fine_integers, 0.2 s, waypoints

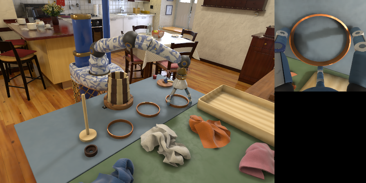R 620 237 19, 1 0 -100, 4 100 0, 142, tips 0 -82 146, 71 41 147, -71 41 147. Base. Camera 1162 -596 598, -65 58 -49, 65 76 4
62049,23671,1868,698,31349,-2,14210,0,-8183,14643,7131,4123,14664,-7116,4118,14675,0,0,0

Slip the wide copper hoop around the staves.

62053,23683,1891,704,31371,-11,13990,0,-7483,14643,6831,3923,14564,-6916,4018,14575,54,8,-1
